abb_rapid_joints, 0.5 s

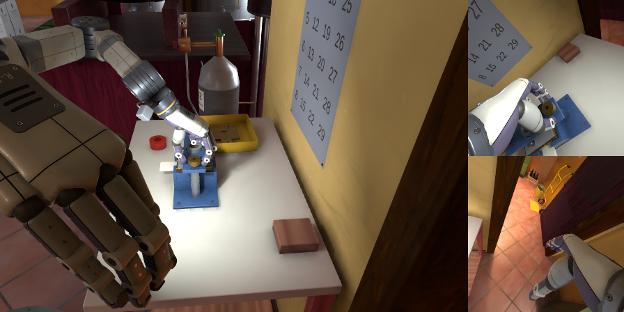R joints 97 13 -57 78 55 -106 52, 623 -35 399, 0 0 -100, 100 0 0, 96, tips 15 -12 123, 21 106 124, 4 106 125, -13 107 122, -28 104 102. L joints 104 94 -110 127 53 -67 65, 445 436 127, 0 0 -100, -92 -40 0, 37, tips 15 -20 124, 23 -73 125, 7 -73 125, -10 -40 66, -21 -39 60. Torso joints 637. Base. Camera 785 -161 598, -30 77 -56, 92 38 3
T_ROB_R: MoveAbsJ [96.9,12.8,-56.9,78.4,54.8,-105.9,51.7], vmax, fine, tool0;
T_ROB_R: g_MoveTo 96.0;
T_ROB_R: Set_thumb [15.0,-12.0,123.1];
T_ROB_R: Set_index [21.1,105.6,124.2];
T_ROB_R: Set_middle [4.0,106.3,125.3];
T_ROB_R: Set_ring [-12.5,106.7,121.6];
T_ROB_R: Set_little [-28.1,104.4,102.2];
T_ROB_L: MoveAbsJ [104.0,94.0,-110.4,126.7,52.5,-66.9,64.7], vmax, fine, tool0;
T_ROB_L: g_MoveTo 37.5;
T_ROB_L: Set_thumb [14.8,-20.1,123.8];
T_ROB_L: Set_index [23.5,-72.7,125.2];
T_ROB_L: Set_middle [6.5,-72.5,125.0];
T_ROB_L: Set_ring [-9.8,-40.3,66.1];
T_ROB_L: Set_little [-21.1,-39.0,60.0];
Set_torso [637.4];
Set_base [0.0,0.0,0.0];

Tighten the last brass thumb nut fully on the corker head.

T_ROB_L: MoveAbsJ [105.3,71.2,-114.2,117.4,63.6,-105.2,133.6], vmax, fine, tool0;
T_ROB_L: g_MoveTo 37.4;
T_ROB_L: Set_thumb [14.7,-20.3,123.8];
T_ROB_L: Set_index [23.3,-72.7,125.3];
T_ROB_L: Set_middle [6.6,-72.5,125.0];
T_ROB_L: Set_ring [-9.9,-40.4,66.1];
T_ROB_L: Set_little [-20.8,-38.9,60.0];
